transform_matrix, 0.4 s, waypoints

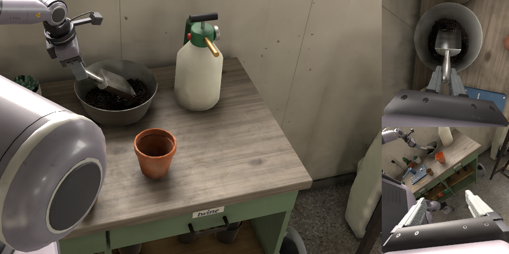R 338 -87 1157, 3 76 -65, 92 -28 -28, 94. L 259 714 948, 27 13 -95, -3 -99 -14, 21. Camera 157 -379 1783, 26 68 -69, 95 -30 6
right matrix: 0.394 0.918 0.033 0.338 0.590 -0.280 0.757 -0.087 0.705 -0.279 -0.652 1.157; gripper: 0.094
left matrix: 0.963 -0.026 0.269 0.259 -0.064 -0.989 0.132 0.714 0.263 -0.144 -0.954 0.948; gripper: 0.021

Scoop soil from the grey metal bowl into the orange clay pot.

right matrix: 0.394 0.918 0.033 0.337 0.590 -0.280 0.757 -0.087 0.705 -0.279 -0.652 1.157
left matrix: 0.881 0.000 0.473 0.240 -0.082 -0.985 0.154 0.714 0.465 -0.175 -0.868 0.950; gripper: 0.000
